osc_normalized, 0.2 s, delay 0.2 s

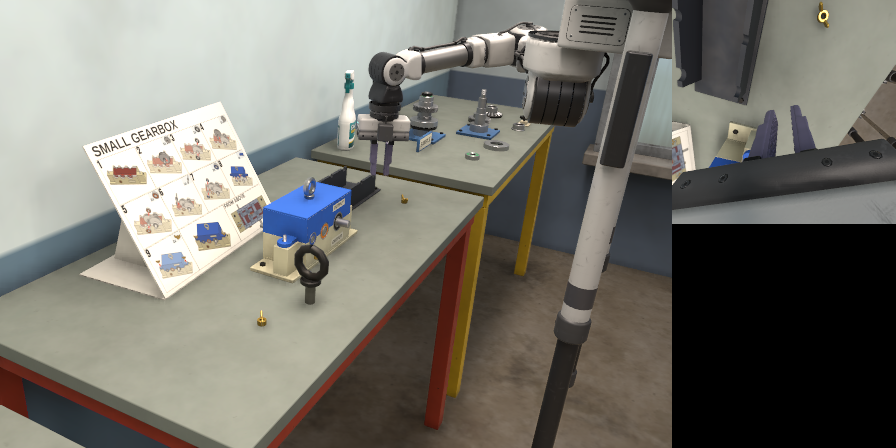R 597 -58 118, 0 0 -100, -86 -52 0, 18. Base. Camera 73 1219 569, 40 -82 -40, -89 -46 5

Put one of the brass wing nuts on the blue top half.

[-0.050, -0.275, -0.144, 0.007, 0.005, 0.150, 0.67, 0.000, 0.000, 0.000]
